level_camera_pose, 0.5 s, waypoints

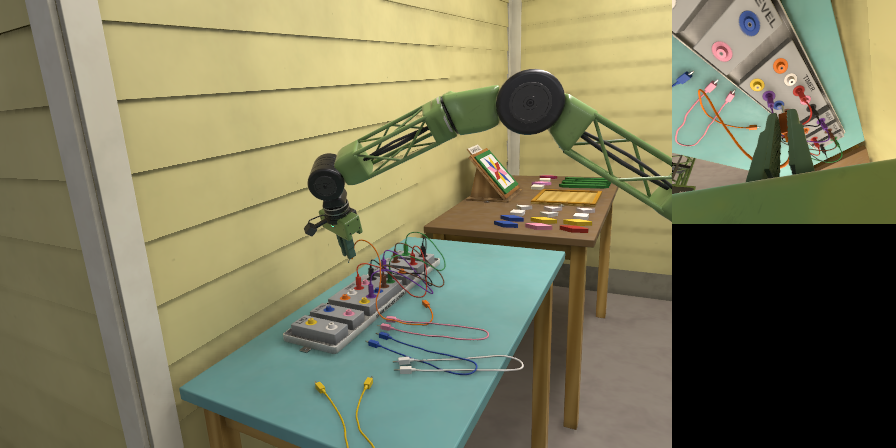R 1 419 1225, 15 94 30, -59 -15 79, 11. Base. Camera 1400, -2 26 97, 100 8 0
R500605556515594530441485579011 B500500500

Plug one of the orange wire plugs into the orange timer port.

R494619559542581542433497574000
